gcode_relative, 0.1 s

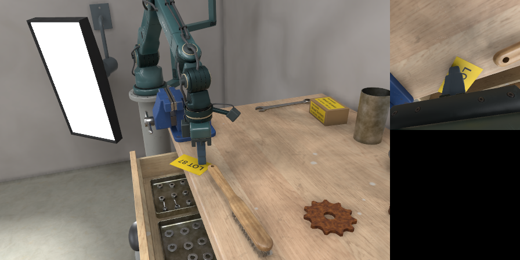R 438 -336 895, -2 4 -100, 56 -83 -4, 0. Camera 813 -927 1325, -49 75 -44, 85 52 -6

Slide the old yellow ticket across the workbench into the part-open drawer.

G91 G1 X-7.8 Y-4.4 Z0.0
